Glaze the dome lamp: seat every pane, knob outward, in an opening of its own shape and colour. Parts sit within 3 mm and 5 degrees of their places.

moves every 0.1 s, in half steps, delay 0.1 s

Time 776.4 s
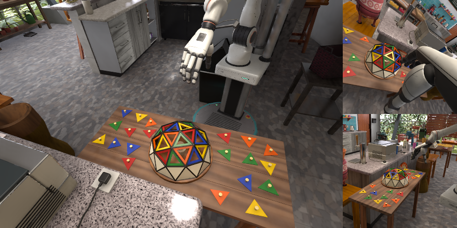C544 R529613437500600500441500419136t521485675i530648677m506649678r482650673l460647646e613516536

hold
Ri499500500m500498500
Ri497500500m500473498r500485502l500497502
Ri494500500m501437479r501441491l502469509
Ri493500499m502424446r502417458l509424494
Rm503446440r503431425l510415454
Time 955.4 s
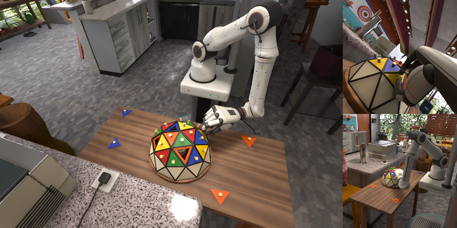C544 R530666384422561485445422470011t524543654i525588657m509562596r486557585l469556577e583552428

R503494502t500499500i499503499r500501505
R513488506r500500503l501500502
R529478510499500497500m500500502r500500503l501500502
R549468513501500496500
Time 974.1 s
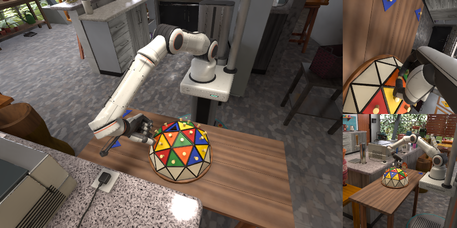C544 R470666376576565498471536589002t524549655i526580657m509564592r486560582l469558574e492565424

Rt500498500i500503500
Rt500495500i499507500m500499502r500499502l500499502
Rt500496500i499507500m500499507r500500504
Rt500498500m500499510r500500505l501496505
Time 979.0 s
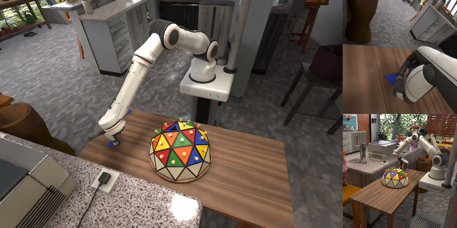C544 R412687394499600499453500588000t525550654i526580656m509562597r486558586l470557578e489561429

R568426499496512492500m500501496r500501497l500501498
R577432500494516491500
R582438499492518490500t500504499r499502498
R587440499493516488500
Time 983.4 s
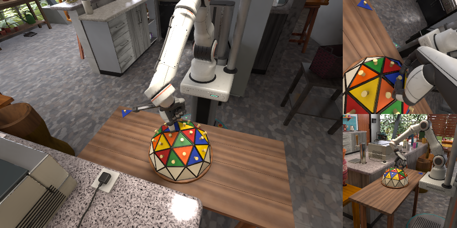C544 R494654386523596482502518598012t524543654i525590657m509562604r486557591l469556580e521529443

R479464525l500500502
R459460540502502501500m500500502r500500502l500500503
R440474559503502502500m500500501
R429494568504500505500
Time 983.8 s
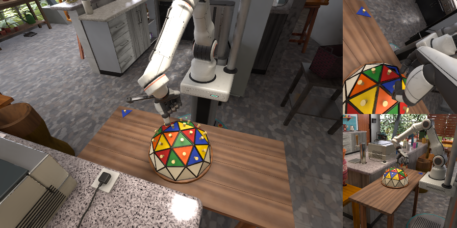C544 R487646392522596482502518598014t524542654i525592657m509562605r486557594l469556584e521527449

R422510571506500506500
R421520570507500507500
R423526569508502510500
R423530569508502510500
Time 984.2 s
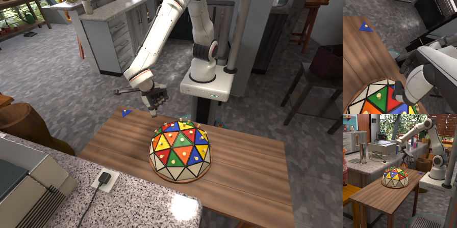C544 R472648405519597484502515599014t524542654i525592657m509562605r486557594l469556584e517526453

R423534569508502510500
R425536568508500510500
R425538568508500510500
R427538564506502509500
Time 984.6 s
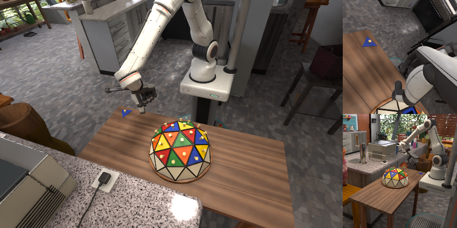C544 R454657422513599490502510599014t524542654i525592657m509562605r486557594l469556584e510528454

R424542565508502510500
R425542563507500512500
R428546563507500512500
R429548564508502510500
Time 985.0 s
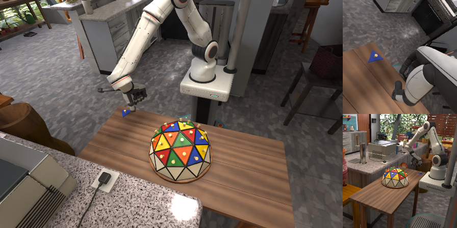C544 R437666437507600494502506600014t524542654i525592657m509562605r486557594l469556584e501532455

R431552562508502510500
R432554560506500509500
R437560557506500509500
R441562550504500508500
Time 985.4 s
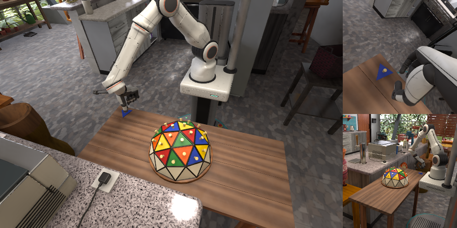C544 R422678451503600498503502600014t524542654i525592657m509562605r486557594l469556584e489539455

R457562536503500507500
R475556524
R491532511
R498510503
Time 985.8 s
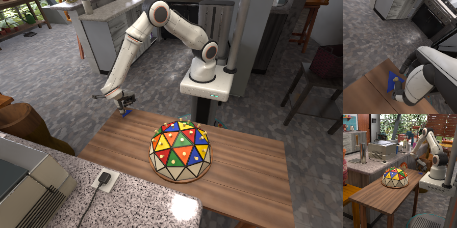C544 R413690458500600500503500600014t524542654i525592657m509562605r486557594l469556584e480548455

hold
R503498499501500503500
hold
hold
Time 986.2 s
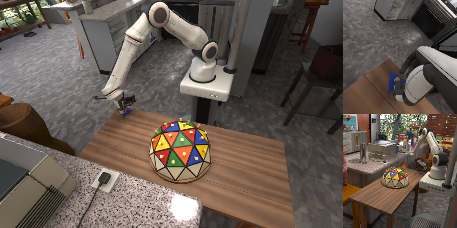C544 R413691458499600500503500600014t524542654i525592657m509562605r486557594l469556584e479549455

R503510499
R503518499t500503500i500497499
R503518499t500505500i500494499
R502512501i500495500
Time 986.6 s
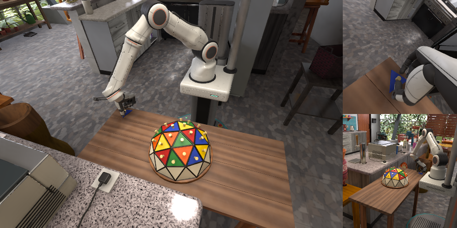C544 R413693458499600501503499600011t524543654i525590657m509562605r486557594l469556584e478550454

R502506501t500503500i501495500
Rt500502500i501495500
Rt500502500i501495500
Rt500503500i500495500
